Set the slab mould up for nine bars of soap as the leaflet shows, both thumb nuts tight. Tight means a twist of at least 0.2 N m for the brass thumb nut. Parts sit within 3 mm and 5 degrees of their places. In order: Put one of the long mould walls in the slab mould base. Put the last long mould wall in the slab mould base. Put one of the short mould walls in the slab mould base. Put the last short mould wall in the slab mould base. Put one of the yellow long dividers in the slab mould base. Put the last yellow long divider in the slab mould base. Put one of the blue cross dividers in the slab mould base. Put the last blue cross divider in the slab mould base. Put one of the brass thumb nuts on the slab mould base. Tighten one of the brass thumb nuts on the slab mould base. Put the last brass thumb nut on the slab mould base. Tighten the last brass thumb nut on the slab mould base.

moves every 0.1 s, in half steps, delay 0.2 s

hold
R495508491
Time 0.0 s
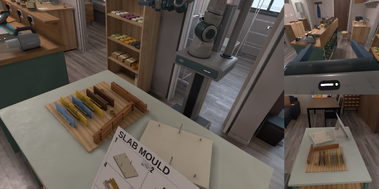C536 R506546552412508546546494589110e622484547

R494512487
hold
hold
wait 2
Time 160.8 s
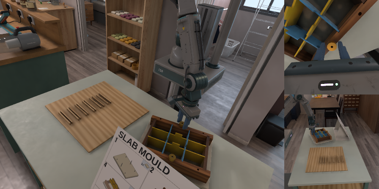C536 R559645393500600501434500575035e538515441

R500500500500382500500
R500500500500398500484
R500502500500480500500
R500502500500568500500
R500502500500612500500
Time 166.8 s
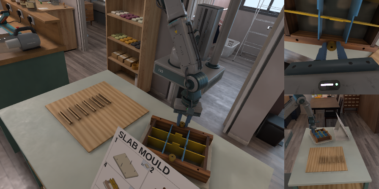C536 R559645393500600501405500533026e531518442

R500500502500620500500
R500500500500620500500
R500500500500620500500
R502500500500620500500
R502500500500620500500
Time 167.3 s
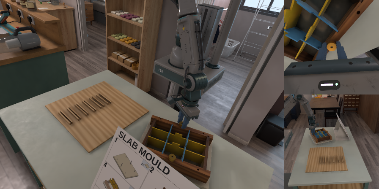C536 R559645393500600501489499599026e543513440

R502500500500618500500
R502500498500618500500
R502500498500618500500
R500500498500618500500
R500500498498620500500
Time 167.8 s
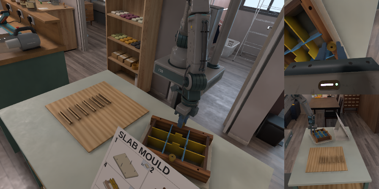C536 R559645393500600501584500554026e555510438

R499500496498620500500
R499500496500618500500
R499500496500618500500
R499500496498618500500
R497500496498618500500
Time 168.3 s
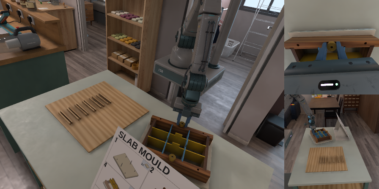C536 R559645393500600501585501448026e567510436

R498500498500620500500
R498500498500620500500
R498500498500618502500
R498500498500618502500
R498500498498610500500
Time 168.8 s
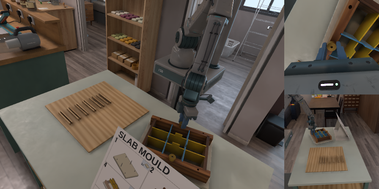C536 R559645393500600501490501400026e579512435

R498500498498570500500e534508495
hold
R498500500500504502500
hold
hold
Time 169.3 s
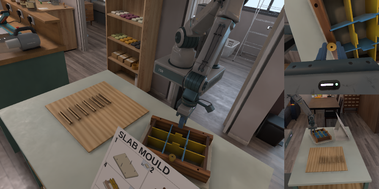C536 R559645393500600500440500420026e586513434

R498500500500448500510
R498500500500400500509
R498500500500382500500
R500500500500380500500
R500500500500380500500
